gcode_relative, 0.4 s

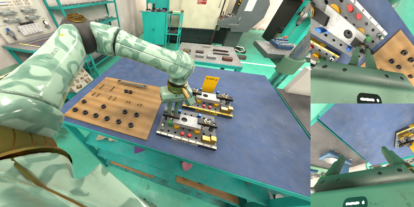R 533 -305 1059, 48 0 -87, 0 100 1, 110. L 472 155 951, 0 0 -100, -66 75 0, 19. Base. Camera 155 44 1324, 59 38 -71, 54 -84 0

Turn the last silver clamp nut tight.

T2 G91 G1 X0.7 Y0.3 Z-0.3 A-0.1 B-0.1 C-1.9 S0.1
